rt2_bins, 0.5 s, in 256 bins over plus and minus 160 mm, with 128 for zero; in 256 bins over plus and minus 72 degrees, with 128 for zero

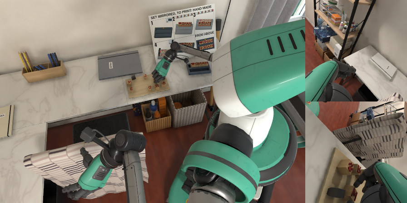R 547 -283 34, 54 19 -82, -33 94 0, 17, tips 15 25 124, 15 69 126, 7 44 75, -10 40 66, -21 39 60. L 410 394 378, 80 6 -60, 23 -95 22, 96, tips 15 12 123, 21 -106 124, 4 -106 125, -13 -107 122, -28 -104 102. Base. Camera 91 424 981, 33 -47 -81, -86 -51 -5

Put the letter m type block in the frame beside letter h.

0 128 128 127 128 128 128 228 128 131 128 128 123 128 128 128 128 128 128 128 128 128 128 128 128 128 128 128 128 0 128 128 128 128 128 128 128 128 128 128 128 128 128 128 128 128 128 128
